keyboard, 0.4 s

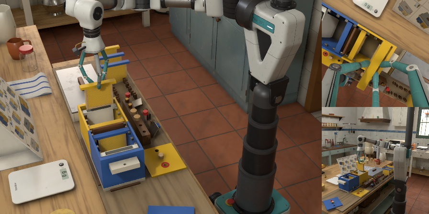R -256 934 1497, -1 100 1, -36 -1 93, 24, tips 0 -22 200, 14 9 199, -14 9 199. Base. Camera 1212, -1 57 82, 100 2 0

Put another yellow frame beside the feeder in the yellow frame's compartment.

> d1 f1 s4 x15
